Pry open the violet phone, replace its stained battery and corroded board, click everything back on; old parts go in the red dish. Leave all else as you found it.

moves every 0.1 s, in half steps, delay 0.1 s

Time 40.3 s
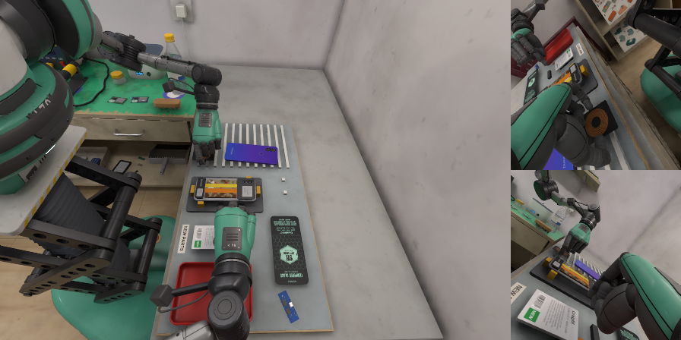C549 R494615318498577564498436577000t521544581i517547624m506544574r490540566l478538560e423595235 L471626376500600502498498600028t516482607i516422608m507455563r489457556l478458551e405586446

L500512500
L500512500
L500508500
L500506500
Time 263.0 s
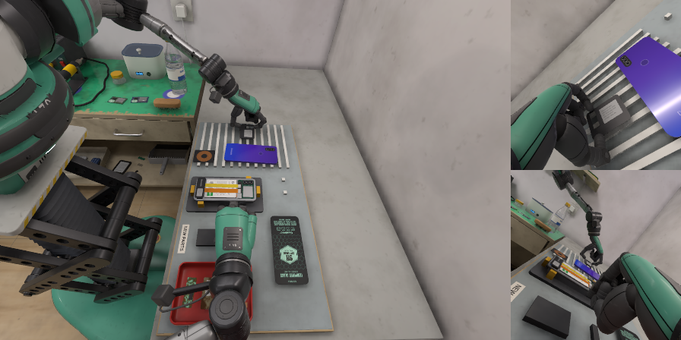C549 R494615319498577564497436576000t521544580i518547624m506544574r490540566l478539560e424594234 L502625410501600500400501501025t516481606i516425608m506456568r490459560l478459554e410558459

L501462449500498500500
L500472416
L501486400500498500500e550558467
L501496398e556562457
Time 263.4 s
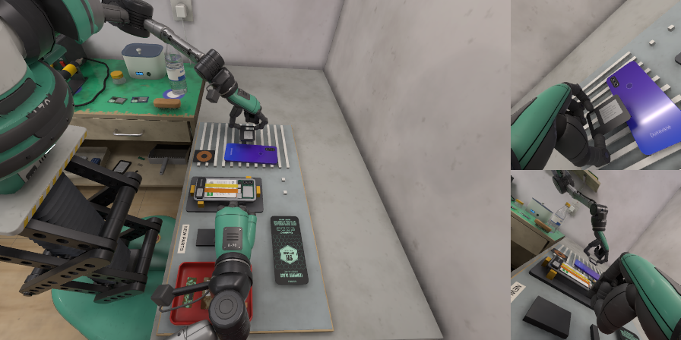C549 R494615319498577564497436577000t521544580i518547624m506544574r490540566l478539560e424594234 L502619394501600500400501499025t516481606i516425608m506456568r490459560l478459554e417566455

L503498397500498500500e559564449
L500500396e559562440
L500500396500498500500e560556434
L500502396500498500500e556550429
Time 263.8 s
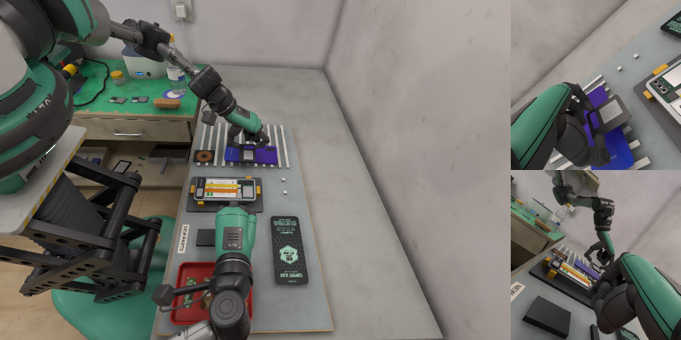C549 R494615319498577564497436577000t521544580i518547624m506544574r490540566l478539560e424594234 L503619375501600500400501498025t516481606i516425608m506456568r490459560l478459554e426576446

L501502398500498500500e555544423
L500502402500498500500e549536422
L498510425e532526440
L499514455e517516464
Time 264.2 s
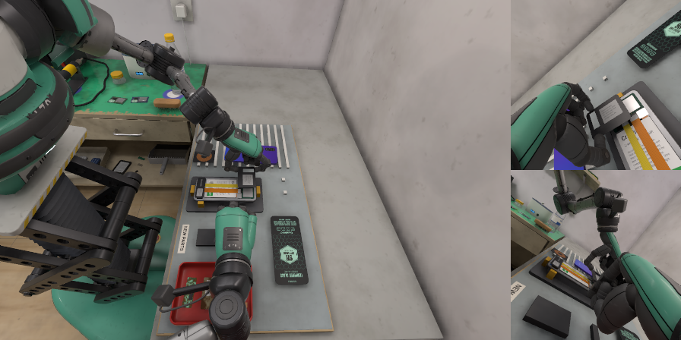C549 R495615319498577564497436576000t521544580i518547624m506544574r490540566l478539560e424594234 L503620352500600501400500497025t516481606i516425608m506456568r490459560l478459554e440587427

L500512482e505508485
Le501502496
L500500500
hold
L500500500498500500500
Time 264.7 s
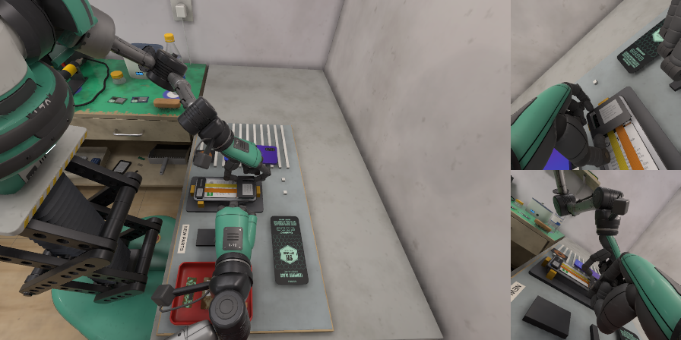C549 R494615319498577564497436576000t521544580i518547624m506544574r490540566l478539560e424594234 L503622350501600501400501497025t516481606i516425608m506456568r490459560l478459554e440588425

L500504500496502499500
L500508500493502497500
L500508500496502499500
L500508500
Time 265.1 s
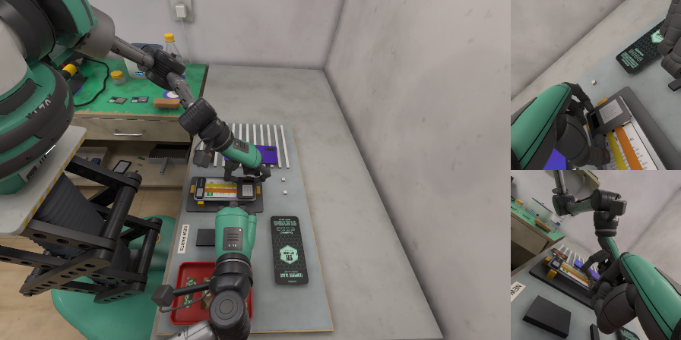C549 R494615319498577564497436576000t521544580i518547624m506544574r490540566l478539560e424594234 L503623350501600497400501498025t516481606i516425608m506456568r490459560l478459554e439588426

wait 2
Lt500497499i501503499
Lt500499500i500501500
Lt500501500i500499500
Lt499502500
Lt499503501i500498500
Li500497500
Lt500502501
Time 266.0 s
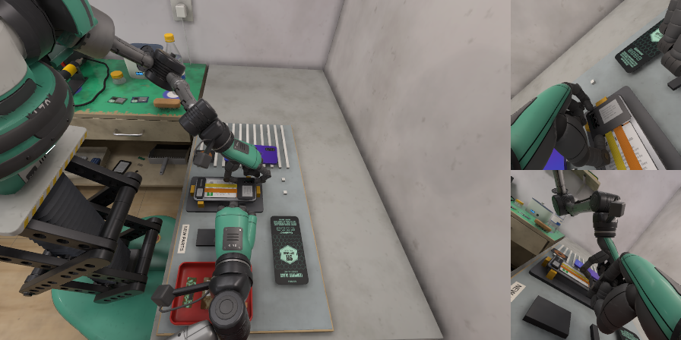C549 R494615319498576564497436576000t521544580i518547624m506544574r490540566l478539560e424594234 L503624350501600497400501498027t516482606i516424607m506456568r490459560l478459554e439588426

Lt500503501
L498502500
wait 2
L496490501500506500500t500505502i499499502
L491480506500512500500
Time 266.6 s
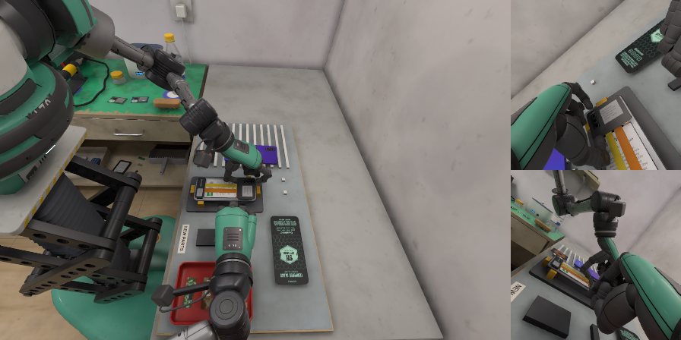C549 R494615319498576564497436576000t521544580i518547624m506544574r490540566l478539560e424594234 L503623350501600497400501498030t516483607i516422607m506456568r490459560l478459554e439588427

L484478514500522498500t500502501m500500502r500500501l500500501
R501500504 L476486520502532500500t500499500m500500504r500500502l500501503
R506500517 L472492524502538500500m500500505l501502503
R513500534 L472494524500540500500m500500504r500500502l501501503
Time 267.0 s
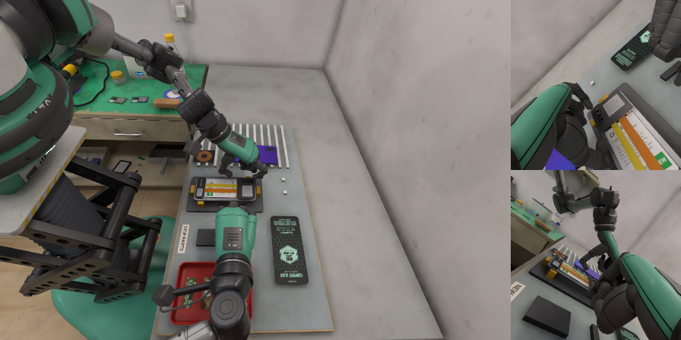C549 R495615319498576564497436576000t521544580i518547624m506544574r490540566l478539560e424594234 L500620352501600498401501514033t516487609i515420609m506456570r490459561l478460555e436585432

R522500555 L471498525500540500500r500500502
R527502570 L471498525500538500500r500500502l500500502
R531502577 L472498524500538500500m500500501r500500502
R530504575 L472498524500538500500
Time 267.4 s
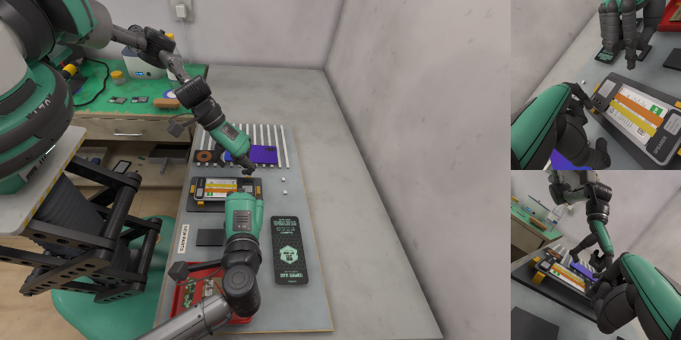C549 R499616330497576564497436576000t521544580i518547624m506544574r490540566l478539560e430597242 L493619357501600498409501542032t516486609i515421609m506456573r490459564l479461559e429578443

R523508559500500498500 L471500525500538500500r500501501
R514510536 L471500525500538500500
R505508515 L470500523500538500500r500500501
R501502504500500500500 L470498523502538500500
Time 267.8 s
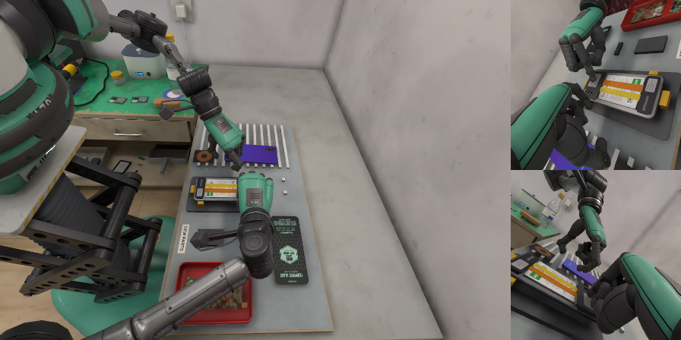C549 R504618343497577564497436577000t521544580i518547624m506544574r490540566l478539560e437598252 L486619363500600499428501569032t516486609i515421609m506456574r490460566l479461559e422568452

L470500523502538500500
L472500524500538502500
L472500524500538502500
L472502524502540500500
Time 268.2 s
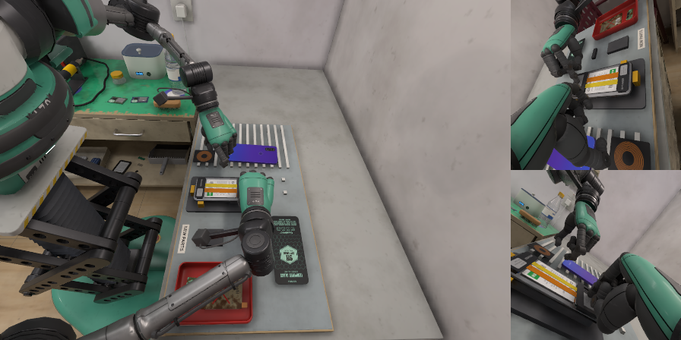C549 R504618343497577564497436577000t521544580i518547624m506544574r490540566l478539560e437598252 L481619368500600499447500585032t516486609i515421609m506456574r490460566l479461559e418563456

L470506523502540500500
L470508523502538500500
L472512522500538500500
L478518521500538502500
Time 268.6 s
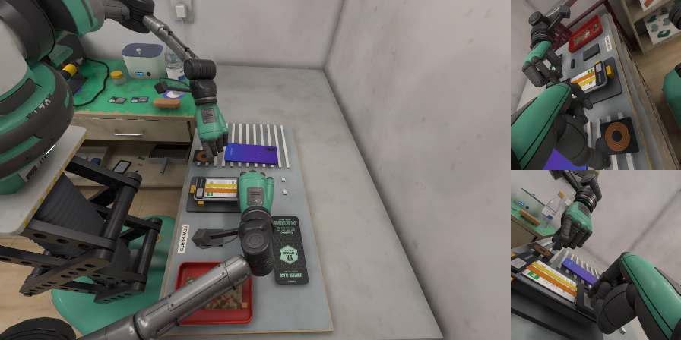C549 R504618343497577564497436577000t521544580i518547624m506544574r490540566l478539560e437598252 L474620373500600500473500596032t516486609i515421609m506456574r490460566l479461559e415559458

L484522512502528502500
L493522504502518500500
L498514500500510500500
hold
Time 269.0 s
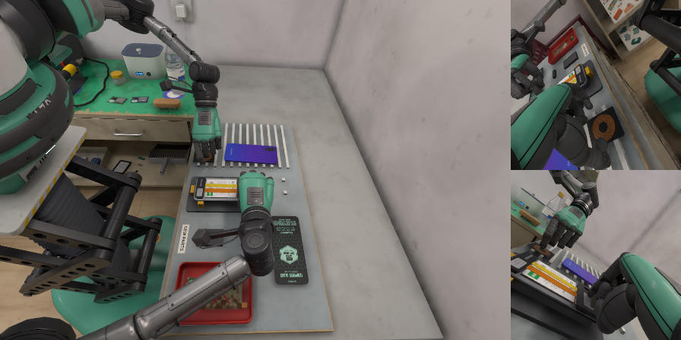C549 R504618343497577564497436577000t521544580i518547624m506544574r490540566l478539560e437598252 L471625375500600501495499600032t516486609i515421609m506456574r490460566l479461559e415561457

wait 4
L500498500
hold
hold
hold
R500504500 L499506504502500500500
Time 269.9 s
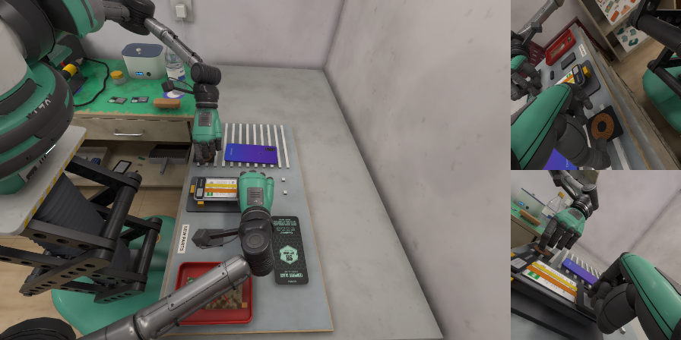C549 R504618343497577564497436577000t521544580i518547624m506544574r490540566l478539560e437598252 L471625376500600501496499600032t516486609i515421609m506456574r490460566l479461559e415561457

R500510500 L497512507502502500500
R498514500 L497514505
R498514500i499501500 L498514502
R498518500 L500512500
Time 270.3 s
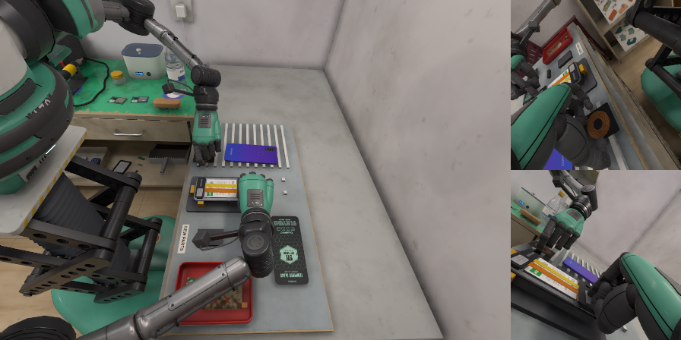C549 R504619343498576564497436576000t521544580i518548625m506544574r490540566l478539560e437598252 L470627376500600501497499600032t516486609i515421609m506456574r490460566l479461559e415561457

R498522502 L502508500
R500526502i500501500
R500532502i500499500
hold
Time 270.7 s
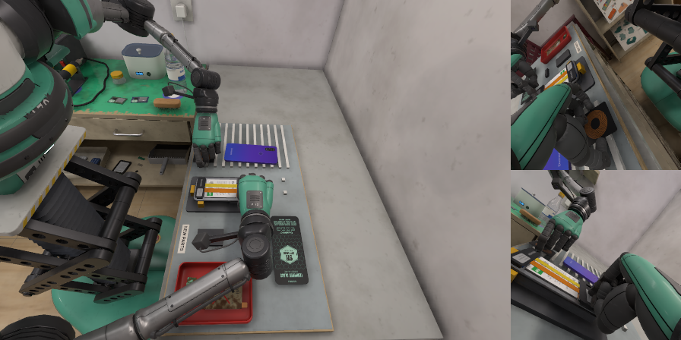C549 R504620343498576565497435576000t521544580i517550625m506544574r490540566l478539560e437599253 L470629376500600501497499600032t516486609i515421609m506456574r490460566l479461559e415562457

hold
Ri501495499
hold
Ri501494498
Ri501494498
Ri501494498 L505502503
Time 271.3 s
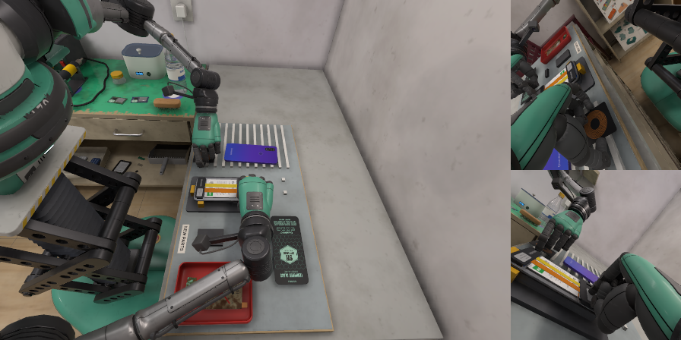C549 R504620342498575566497434575000t521544580i517551625m506544574r490540566l478539560e437599253 L470629376500600501497499600032t516486609i515421609m506456574r490460566l479461559e415562457

hold
Ri500494498 L505502503
R499530504
Ri501493498
Ri501493497
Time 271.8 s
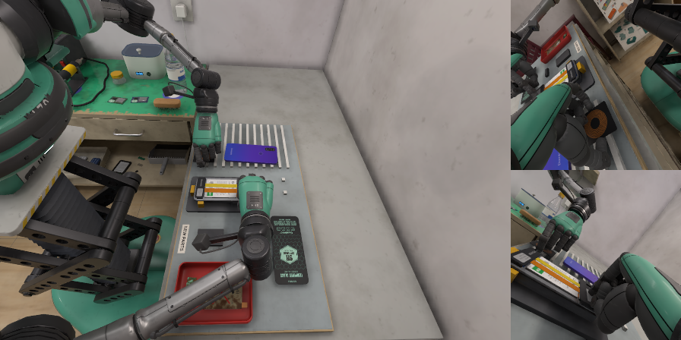C549 R504620343498575566496434575000t521544580i517550625m506544574r490540566l478539560e437599253 L471629377500600501497499600032t516486609i515421609m506456574r490460566l479461559e415562457

R499518504i501491497 Lt501495497i501505498
R499496504i501491497e504494491 Lt500498500i500502500
R504482491i502490496e504488483 Lt500496499i501504499m500500498r500500498l500500498
R511474463i501492497 Lt499498501i500503500m500500497r500500497l501500497
